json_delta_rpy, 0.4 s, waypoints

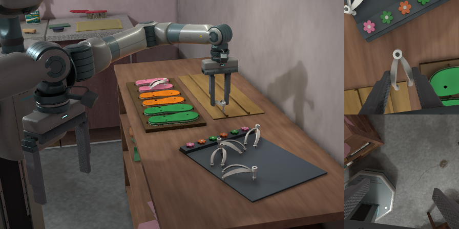R 474 -291 250, 0 0 -100, 0 -100 0, 128. L 416 627 99, 0 0 -100, -74 -67 0, 44. Base. Camera 1111 -925 753, -47 80 -38, 87 49 -3

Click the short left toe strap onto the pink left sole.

{"right": {"position": {"x": -0.7, "y": 0.2, "z": 0.4}}, "left": {"position": {"x": -135.1, "y": 80.3, "z": 14.7}, "rotation": {"roll": 0.1, "pitch": 0.5, "yaw": 23.6}, "grip": 0.27}}
